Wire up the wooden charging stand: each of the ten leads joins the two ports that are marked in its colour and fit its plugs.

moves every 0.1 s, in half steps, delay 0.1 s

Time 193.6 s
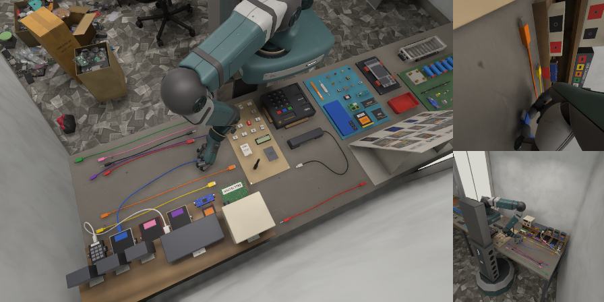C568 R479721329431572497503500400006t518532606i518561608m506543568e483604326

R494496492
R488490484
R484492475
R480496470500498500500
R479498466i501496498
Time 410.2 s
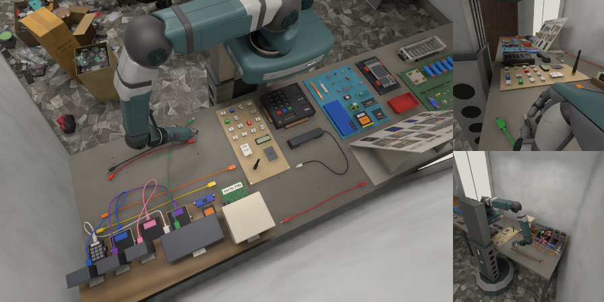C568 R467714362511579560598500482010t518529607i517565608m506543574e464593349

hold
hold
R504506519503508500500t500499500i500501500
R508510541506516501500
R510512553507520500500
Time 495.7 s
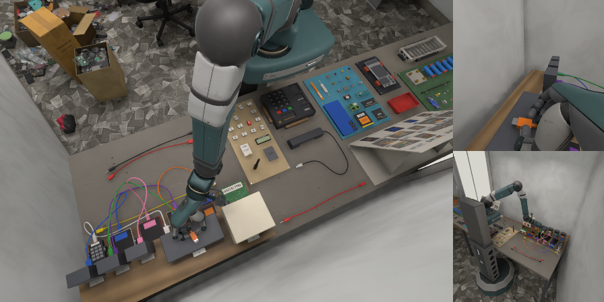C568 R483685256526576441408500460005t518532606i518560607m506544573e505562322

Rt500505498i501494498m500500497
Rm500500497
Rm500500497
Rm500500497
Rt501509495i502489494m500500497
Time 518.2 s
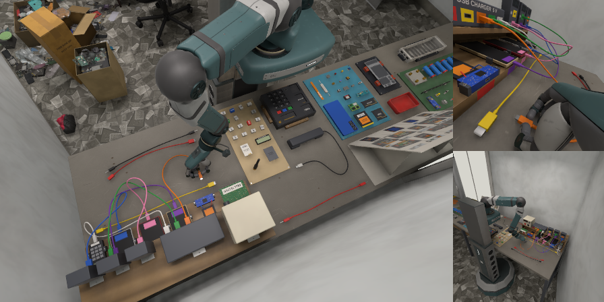C568 R483723314514592463407500464002t519534606i519557607m507544565e483592326

R490462500503500500500t499515492i503485491
R480432497500502500500t501518490i504482488m500501500
R470414493500506500500t501515492i502486490m500501498
R459410488500506500500t501511495i502488493m500500497
R448410484501506502500t501510495i502489493m500500497
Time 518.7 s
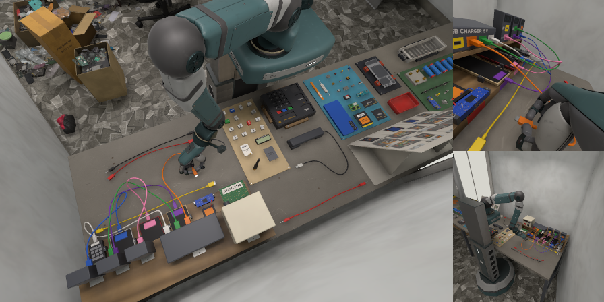C568 R476705313513592463406500467002t517534606i519557608m506545564e483572332

R443414480501506502500m500500499
R439418476501506502500
R434424469501506502500
R431430462
R428440454501502502500
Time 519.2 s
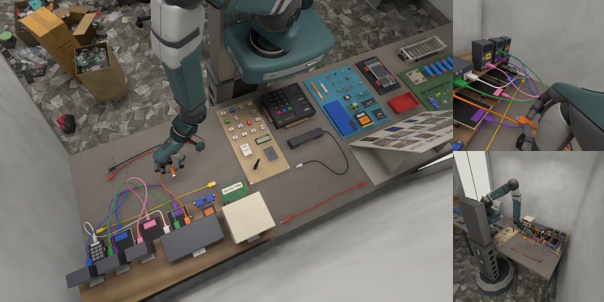C568 R459684305510592463404499471002t517534606i519557608m506545563e489550344

R424452445
R423462438
R424468432
R426476428500498503500t501512494i502488492
R428484427t502514493i503486491
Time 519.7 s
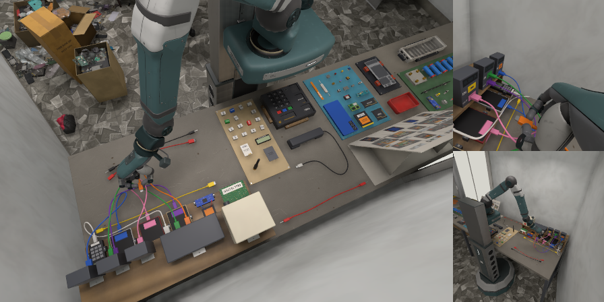C568 R438674288509593464404499471002t517534606i520557608m506545563e489548345

R428490424500498503500t502516492i502484489
R430498420501496502500t503518490i500483488
R434506419501496502500t503520488i503481486
R434510419500496503500t504523486i505479484
R434518422i505479483
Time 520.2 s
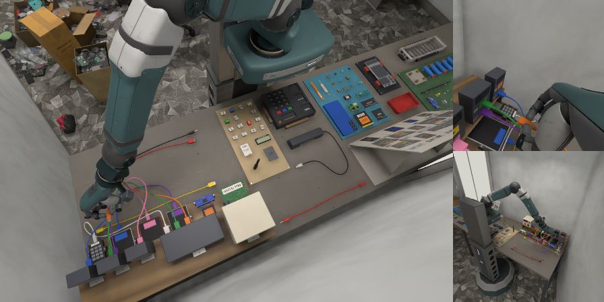C568 R420674266510593465405498468002t517534607i518557608m506545563e484562338

R432528426500498503500
R434538429
R442546433500498503500
R462546439500496503500
R488536444498496501500
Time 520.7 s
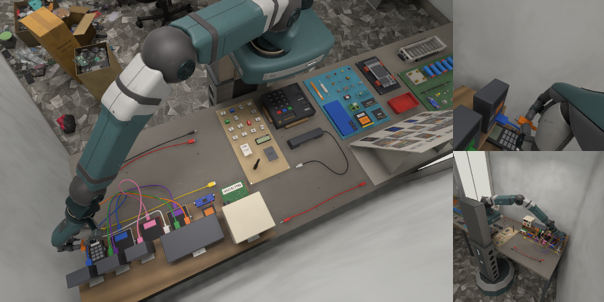C568 R404683247510594466406498465001t518534607i519557608m506545563e478590331

R502524459498496501500
Rt502521487i504480485
R500502497t501517490i503483488m500501499
Rt501513493i503487491m500501498
R502502499498500501500t500510494i502489492
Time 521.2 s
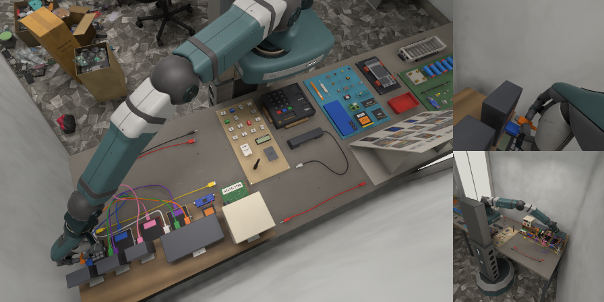C568 R404686241510593466407497464002t518534607i519557608m506546562e479599329

Rm501500500
Rm500499501
hold
hold
hold
R502498496499502498500
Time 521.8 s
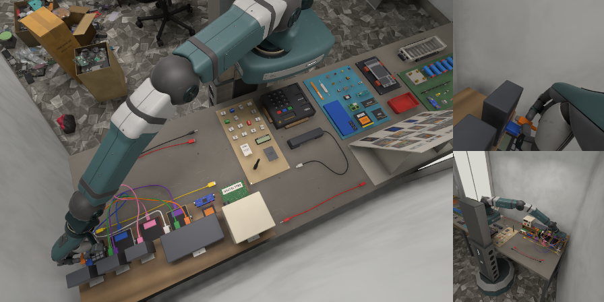C568 R405687241510593465407496464002t518534607i519556608m506545562e479599329

R506496491496504498500
hold
hold
R500500500500500500500
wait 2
R502500499
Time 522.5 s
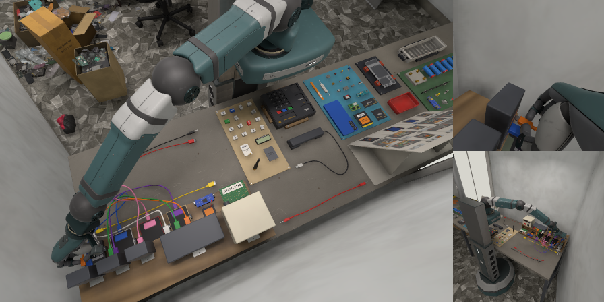C568 R405686240510592463406497465002t518534607i519556608m506545562e479599329

R503500498
R502500496
R502498496
R504498495
R502498493500500500500t501513493i503487491
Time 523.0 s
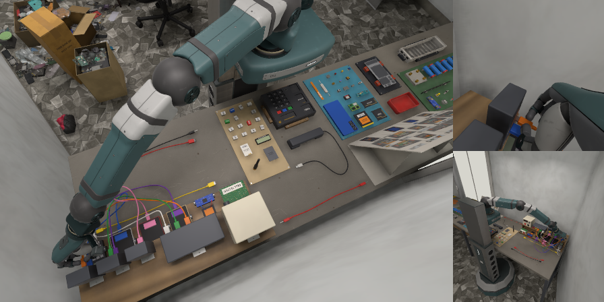C568 R406686239511592463406497465002t517534607i519556608m506545562e480599329

R502500496t502515492i503485490m500500501
Rt503518490i504483488
Rt503520489i504482487
Rt503522487i504480485
Rt503523486i505479484
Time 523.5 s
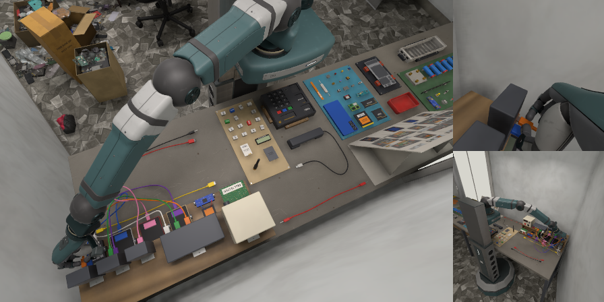C568 R406686239511592463406497465002t517534607i519556608m506545563e480599328

hold
hold
hold
hold
hold
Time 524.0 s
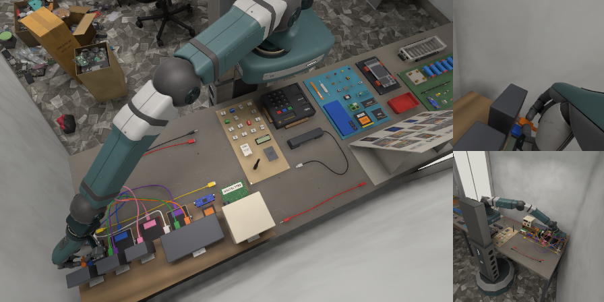C568 R406686239511592463406497465002t517534607i519556608m506545563e480599328

hold
R500500497
R499500496
R501500494
R501500494500500500500
hold
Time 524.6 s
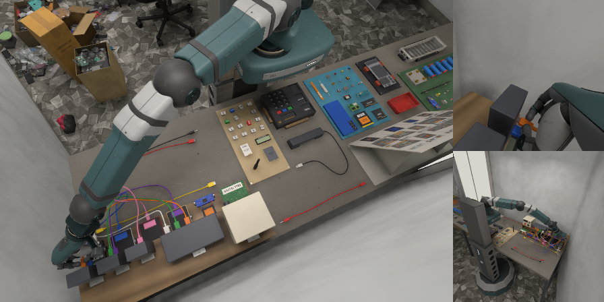C568 R406686238511592463406497465002t516534607i519556608m506545563e480601328

hold
hold
hold
hold
R503500498502500499500t506523485
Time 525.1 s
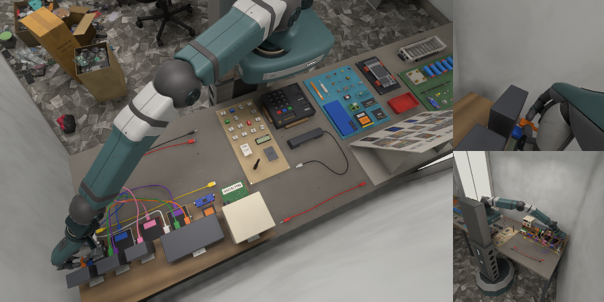C568 R406686238511592463406497465002t515534607i519556608m506545563e480601328

R502500496503500498500
R502500496503500498500
R502502496502500496500
R504500495502500496500
R504500495503500498500
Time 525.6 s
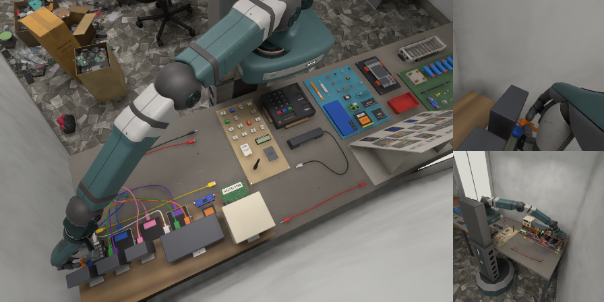C568 R406686238514593465406501466001t515534607i518557608m506545563e480603328

hold
hold
R502500499500500500500
R501502502
R500502503
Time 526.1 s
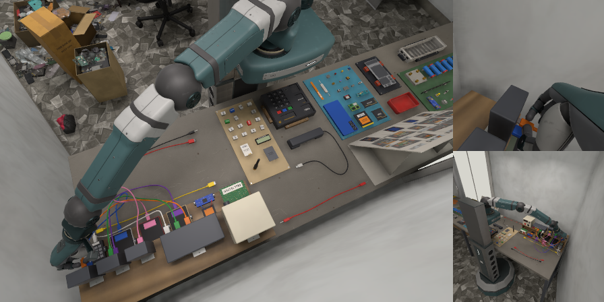C568 R406686238514593465406502466001t516534607i518557608m506545563e480603328

R499500506500500500500
R498500504
Rt505521486i504481485
Rt505518489i504484488m500501499
Rt504514492i502487491m500501498
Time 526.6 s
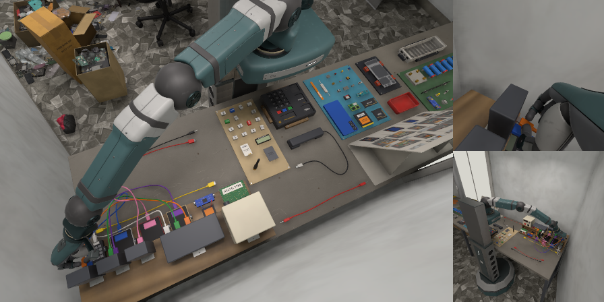C568 R406686239514593466406502466002t517534607i519556608m506545563e480602328

Rt504512493i502489492
R500498500t503515492i502487491m501500500
Rt502517490i501485489m500499501
R500498500500500500500t502516491i501486491e498498501
Rt502514492i501488493e498502501
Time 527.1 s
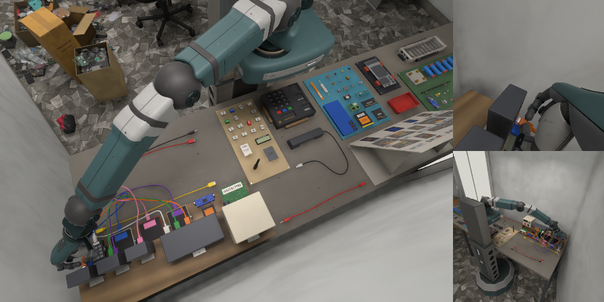C568 R406686239514593466406502466001t519533609i520553604m506545562e480602328

Rt502514491i501494498
Rt500514491i499499505
Rt500510493i499502507m500500501
Rt500508494i499503507m500500502
Rt500508495i499502506m500500503
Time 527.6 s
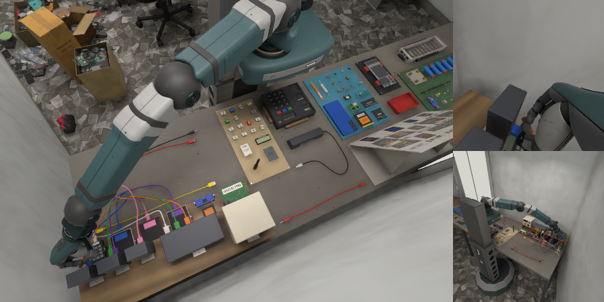C568 R405686239514593466406502466000t518536608i521546600m506545563e480602329

Rt500509494i499501505
Rt500510493
Rt501512492i500499503
Rt501513492
Rt501514492i500499503
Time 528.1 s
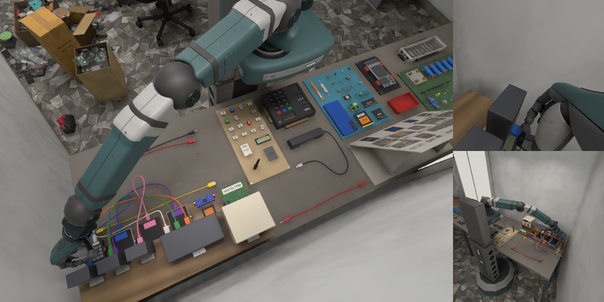C568 R405686239514593466406502466000t517536609i521545601m506545565e480602329

Rt501513493i499500504
Rt501511494i499501505m500499501
Rt501508495i499503506m500500499
Rt501506496i499505506m500499501
Rm500499504
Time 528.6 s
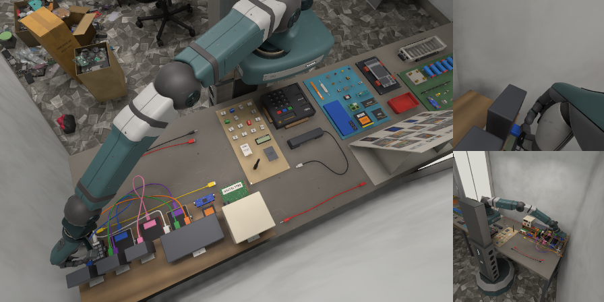C568 R405686239514593466406502466000t517536610i521546602m506544565e480602329

Ri499504505m500499506
Rt500508495i499500502m500500504
Rt500506497i500498500m500500501
Rm500500499
R494496512500502500500t501503498i500499500
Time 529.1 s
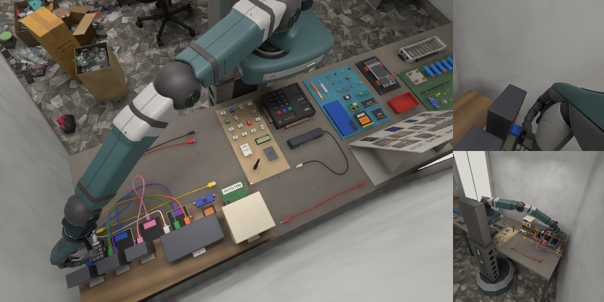C568 R405686239514593466406502466000t517540608i519551607m506543570e480602329

R482492536500506500500t500497499i499506500m500500501
R468492557500508500500t500489499i498514501m500500502
R456496571501510502500t500488500i498515500
R451510574501510502500t500490501m500500502
R448526574501510502500t500495500m500500502
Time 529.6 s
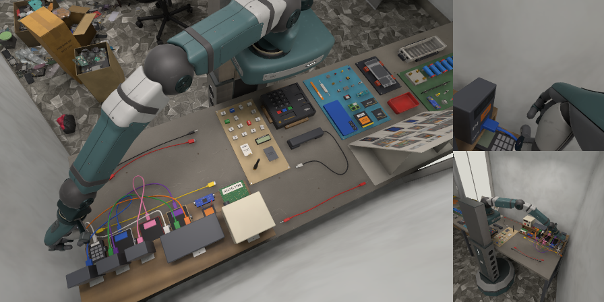C568 R396686254511593465404501473010t517529607i518565607m506543571e475594334

R454544565503508500500t500498499i500501500m500500503
R461558552503506500500
R472562539502504503500
R479556528
R486538518501502502500
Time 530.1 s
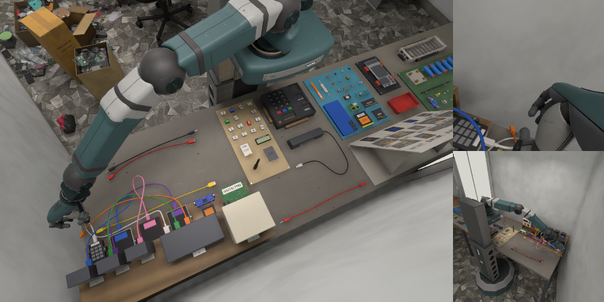C568 R387700266507594466402500478013t517527606i517566607m506543574e470606339

R494518509
hold
hold
R498498501
R500500503498504497500
R504502505496510491500
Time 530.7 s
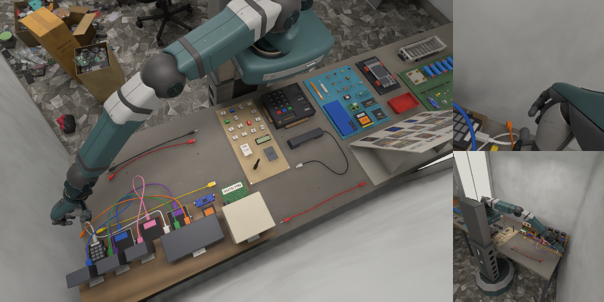C568 R386702268507594466402500479013t517527606i517566607m506543574e470608340

R506504505494516485500
R506506508492522483500
R507508510491524482500
R510506510491526482500
R510506510491526482500
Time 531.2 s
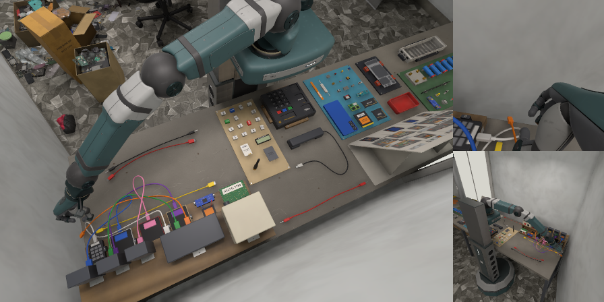C568 R388704269514590458401514497013t517527606i517566607m506543574e470607340

R507506510491526482500
R508508511493528480500
R510508510493528480500
R509508508494526482500
R509508508494526482500
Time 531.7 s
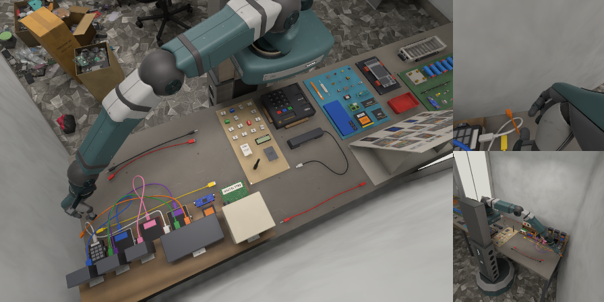C568 R391705271517583447407532520013t517527606i517566607m506543574e470606340

R510510507494528482500
R508512504492528483500
R509520498495524486500
R510530490496518488500
R508534484497512492500
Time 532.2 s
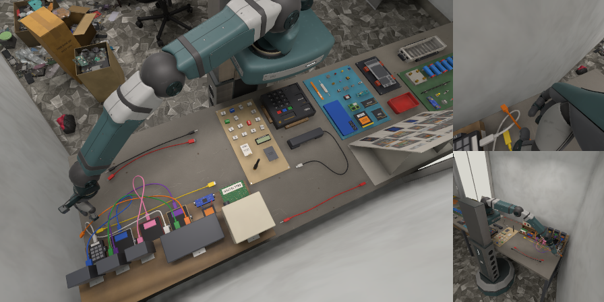C568 R393709272516577438421547538013t517527606i518566607m506543574e470611340

R505530484498508494500
R503520488
R501508494499502498500
hold
R500500500
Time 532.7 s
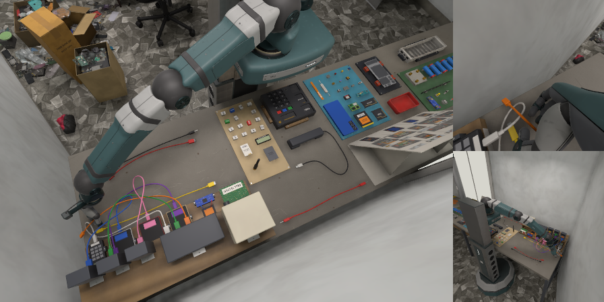C568 R394715269515576436425551542013t517527606i518566607m506543574e472621340

hold
Rt500505500i500496501
hold
Ri500495500
Ri501494500
Ri501494500
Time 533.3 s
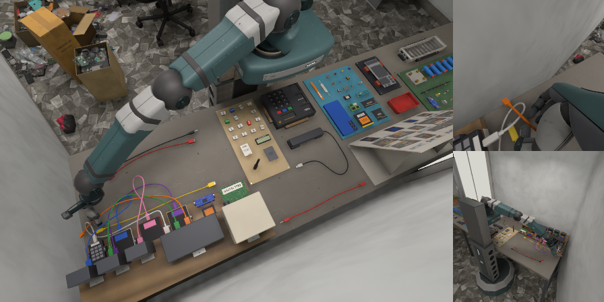C568 R394715269515576436425551542005t517532606i518561608m506543574e472621340

Rt500498500i501495500
Rt500496500i500494500
Ri500495500
Ri500495500
Rt501503499i501499498
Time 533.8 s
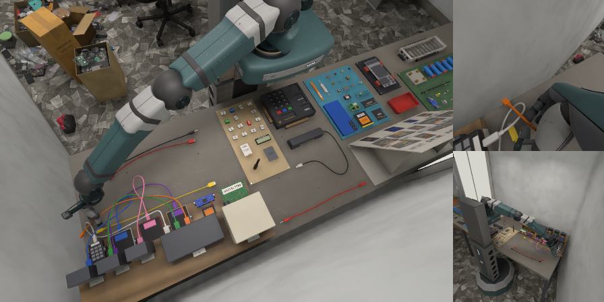C568 R394715269515576436425551542005t517529606i519553609m506543574e472621340

Rt500504500i500498499
Rt500505500
Rt500505500i500496500
Rt500505500
Rt500505500i501496499
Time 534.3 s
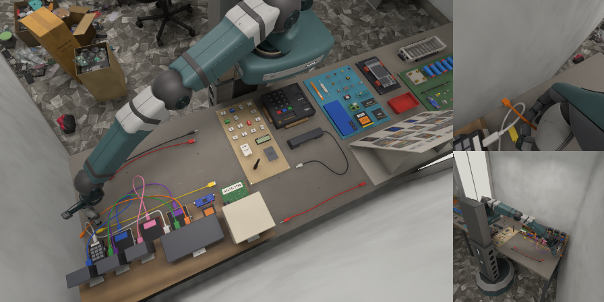C568 R394715269515576436425551542000t517535606i519551608m506543574e472621340

Rt501505500
Rt501500499i501499499
Rt501504498i501495497m500500499
Rt501507496i501492495m500500497
Rt501510495i501490493
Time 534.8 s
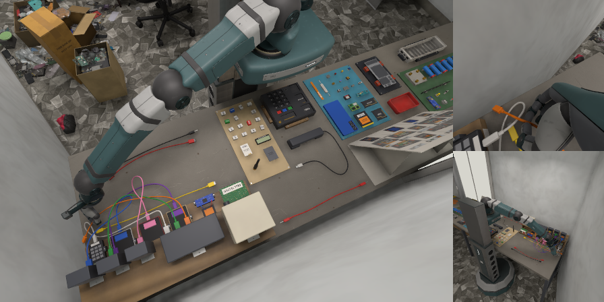C568 R394715269515576436425551542000t517536606i520550608m506543573e472621340

Ri501491494m500500497
Rm500500497
Rt501509496m500500497
Rm500500497
Rm500500497
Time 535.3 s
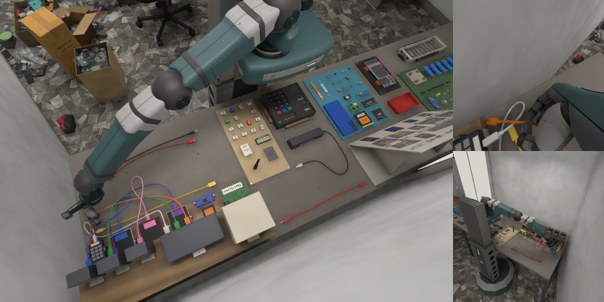C568 R394715269515576436425551542000t517536606i520550608m507544569e472621340

Rm500500497
Rm500500497
Rm500500497
R498490504
R497472512500502500500m500501498
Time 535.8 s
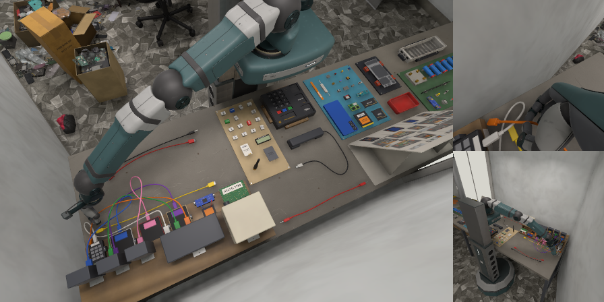C568 R394714269515576436425551542000t517536606i520550608m507544564e472620340

R496458531499508498500
R500452553498518494500
R505458574499524488500m500501499
R510472587499530486500
R521484594501532484500
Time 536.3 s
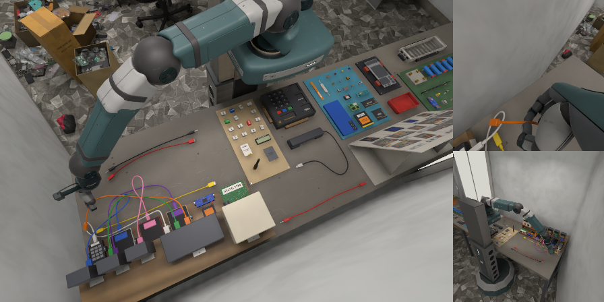C568 R394704284508574433437556554000t517537606i520550608m507545563e468594343

R532490596501532484500
R544494595502530483500
R556498591502528483500
R562502586502526483500
R561504582504524485500
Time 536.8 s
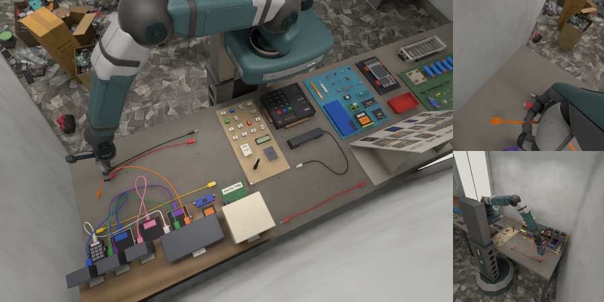C568 R407702309500574432462562568000t517537606i520550608m507545563e467576351

R554504572504522485500
R546502561503520488500
R531502542503512490500
hold
R502500503
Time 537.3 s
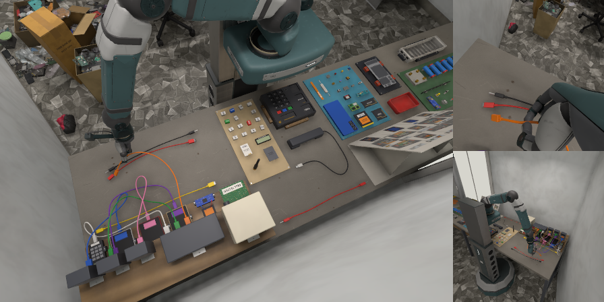C568 R417703322497575434478564574000t517537606i520550608m507545563e468569355

R500500500500500500500
hold
hold
R492500493501490504500
R484502489500480510500
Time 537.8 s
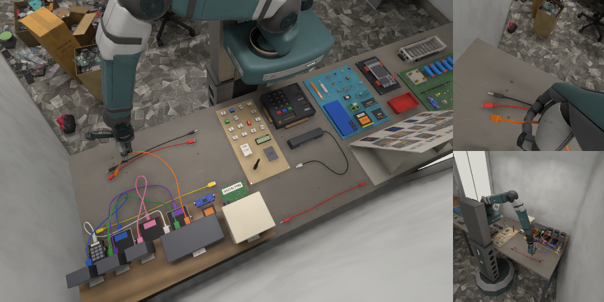C568 R416703322498575434476563573000t517537606i520550608m507545563e468569355

R481502484500472513500
R480502483501470514500
R478502481502468516500
R477502480502466519500
R477500480502466519500
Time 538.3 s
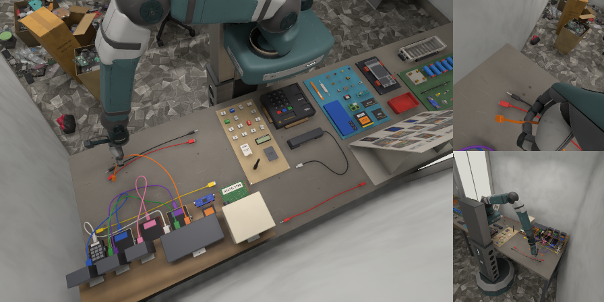C568 R411704317506576436447557563000t517537606i520550608m507545563e467572355

R478500481503468518500
R477502482503468518500
R477504480504468519500
R477502480504468519500
R479504478506470518500
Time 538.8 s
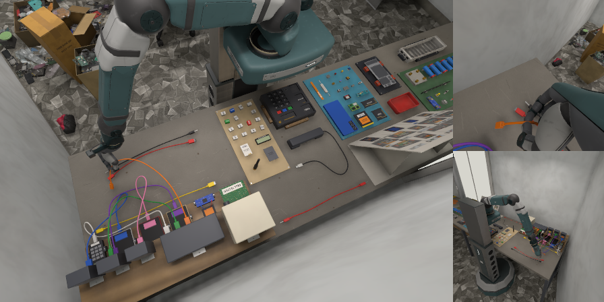C568 R405704312512581442421543544000t517537606i520550608m507545563e466577353

R479504478507470520500
R479508478507470520500
R480508477508470521500
R480510477508470521500
R482512476510470520500
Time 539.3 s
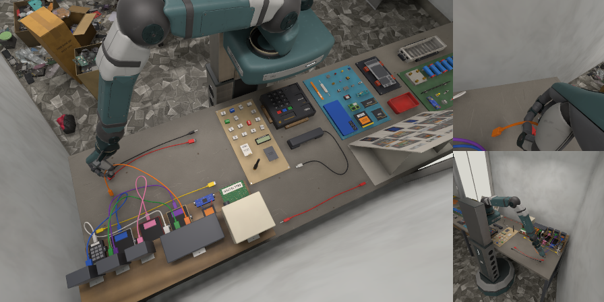C568 R399707306511587452405524521000t517537606i520550608m507545563e465583351

R481514474510470520500
R484518475508472521500
R483522478508474521500
R484532485510476520500
R486542495509480516500
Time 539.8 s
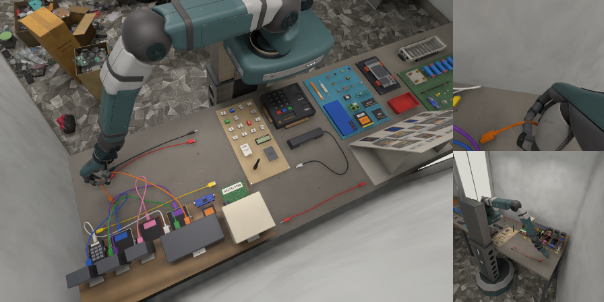C568 R394713301505593463400505497000t517537606i520550608m507545563e464592349

R492542503506490511500
R496536511
R500522510
hold
hold
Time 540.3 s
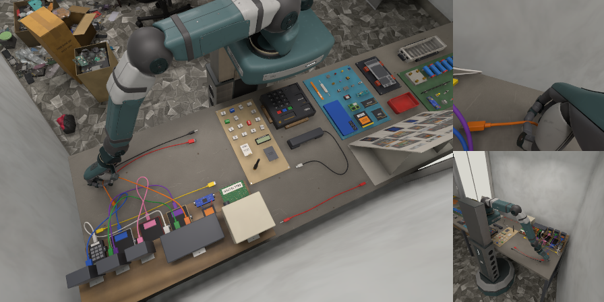C568 R393721302503594466400500493000t517537606i520550608m507545563e463600350

R500500500
hold
R504496505498506497500
R510492510494512492500
R512490513492516489500
